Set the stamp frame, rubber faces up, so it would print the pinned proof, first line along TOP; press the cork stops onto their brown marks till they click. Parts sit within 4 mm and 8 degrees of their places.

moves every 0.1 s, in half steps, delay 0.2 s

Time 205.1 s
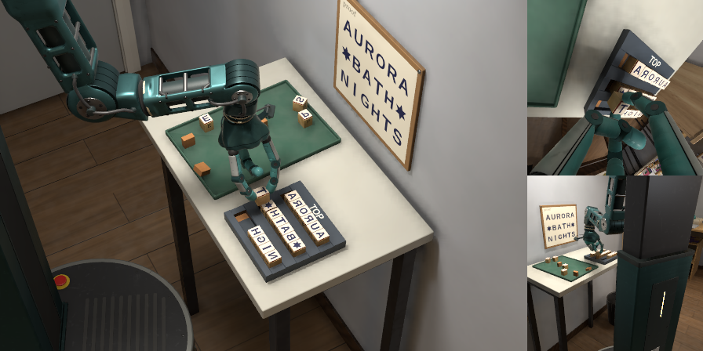C548 R487821525522589459541453421032t500530606i519511657m481511657e417766538

R490512475
R499520492
R500522500
R500518500
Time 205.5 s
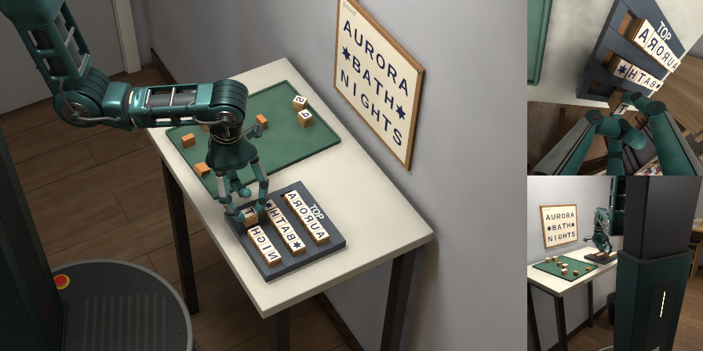C548 R483823516522588459541453421032t500530606i519511657m481511657e412767535

R500510500
hold
hold
hold
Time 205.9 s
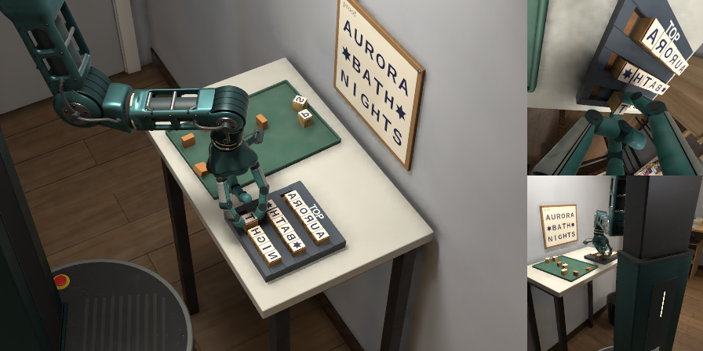C548 R483826516522588458541453422032t500530606i519511657m481511657e412767535

R500502498500498500500
R500506498500496500500
R500510498
R500510498
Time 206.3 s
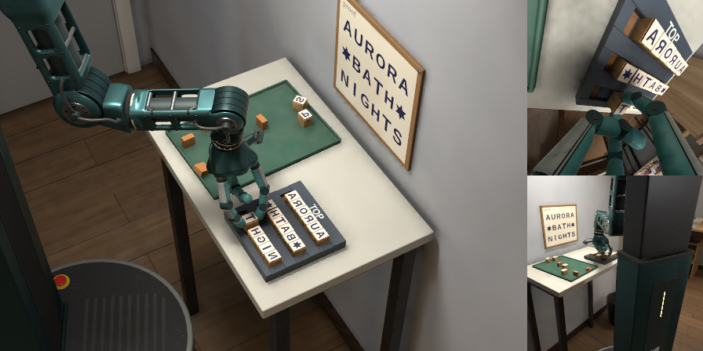C548 R483827515522588459542453422032t500530606i519511657m481511657e412767535

R501510496
R503508495
R502506498
R502504498
